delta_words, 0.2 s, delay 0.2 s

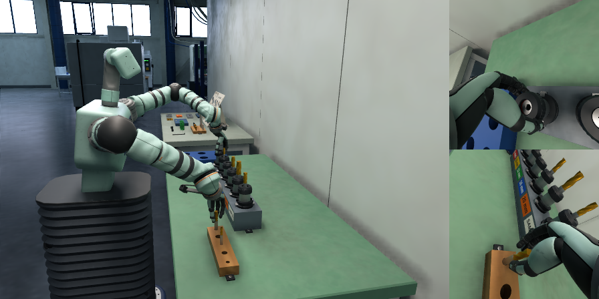R -25 500 978, 0 100 0, 44 0 90, 23, tips 13 22 105, 20 57 105, 6 57 105. L -18 433 1544, -14 97 -21, -52 -26 -81, 48, tips 13 -8 105, 20 -68 105, 6 -68 105. Camera 576, 0 26 97, 100 -1 0

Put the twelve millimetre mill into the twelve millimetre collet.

R down 9 tipaway 0 close 15t499508500i500492500m500492500 L near 1 cw 43 close 19t503457486i498522495m499522493
